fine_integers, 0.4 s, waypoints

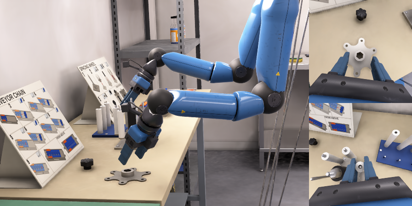R 647 -130 145, 57 28 -78, 43 -90 0, 22. L 524 284 70, 50 -30 -81, -51 -86 0, 61. Base. Camera 145 1691 517, 20 -96 -19, -98 -20 -5
64669,-12984,14483,-27541,-6257,-9763,2198,52352,28362,6991,27391,-7542,8822,6058,0,0,0

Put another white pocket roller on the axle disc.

64606,-12992,13039,-27549,-6254,-9786,972,52356,28346,7009,27390,-7542,8823,6058,10,0,0
